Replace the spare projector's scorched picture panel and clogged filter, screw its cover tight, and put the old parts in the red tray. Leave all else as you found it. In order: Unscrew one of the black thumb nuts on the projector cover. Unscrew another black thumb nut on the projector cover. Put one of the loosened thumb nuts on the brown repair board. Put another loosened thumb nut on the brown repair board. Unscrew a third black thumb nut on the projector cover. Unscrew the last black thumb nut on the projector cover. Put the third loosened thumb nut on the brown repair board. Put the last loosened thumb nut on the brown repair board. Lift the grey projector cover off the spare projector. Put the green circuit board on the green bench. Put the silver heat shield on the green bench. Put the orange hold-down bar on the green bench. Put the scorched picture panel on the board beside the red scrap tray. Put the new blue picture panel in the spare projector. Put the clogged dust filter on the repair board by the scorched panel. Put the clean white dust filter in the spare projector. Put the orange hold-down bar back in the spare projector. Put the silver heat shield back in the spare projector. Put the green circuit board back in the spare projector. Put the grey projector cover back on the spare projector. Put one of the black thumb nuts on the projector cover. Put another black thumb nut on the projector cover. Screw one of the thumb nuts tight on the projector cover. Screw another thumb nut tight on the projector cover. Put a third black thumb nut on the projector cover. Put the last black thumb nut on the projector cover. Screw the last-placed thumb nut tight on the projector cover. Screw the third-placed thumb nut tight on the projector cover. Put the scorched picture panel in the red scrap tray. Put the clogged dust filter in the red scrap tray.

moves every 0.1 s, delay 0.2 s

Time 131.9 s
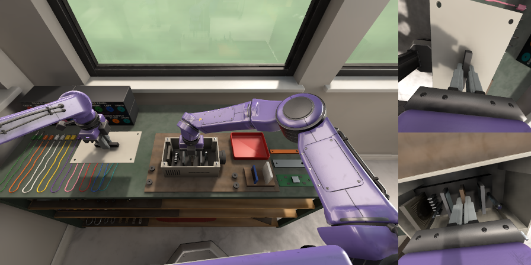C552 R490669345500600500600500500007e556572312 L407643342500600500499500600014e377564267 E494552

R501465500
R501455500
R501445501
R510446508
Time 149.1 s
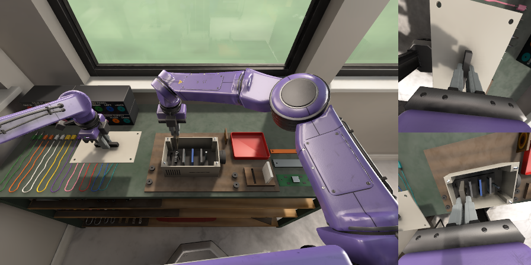C552 R480634354500600500600500500009e550558310 L407643342500600500499500600014e377564267 E494552

R559502536500500499497
R559502536500500499497
R557507536500500499497
R554517534500500500497
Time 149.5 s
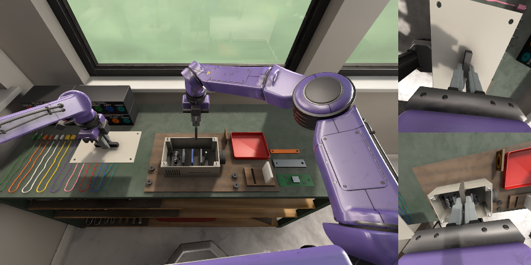C552 R500634367500600500600500500009e561559311 L407643342500600500499500600014e377564267 E494552

R543532527500500500497
R528548517501500500497
R513558507501500500497
R504558502501500500497
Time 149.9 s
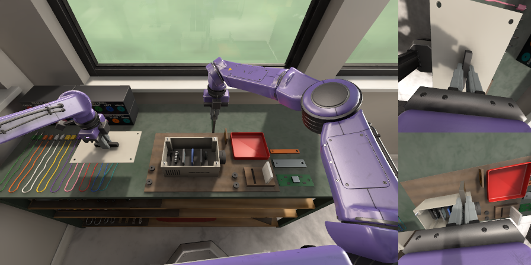C552 R517641377500600499600500500009e564567312 L407643342500600500499500600014e377564267 E494552

R500548500501500500497
R500534499500500500497
R500522499500500500497
R500515500500500500497
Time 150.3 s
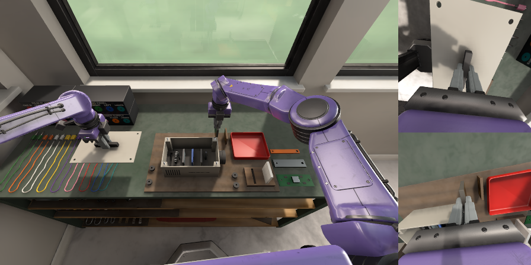C552 R519660379500600500600500501009e563577313 L407643342500600500499500600014e377564267 E494552

R499511500501500500497
R500506500501500500497
R500502499501500500497
R500500499500500500500
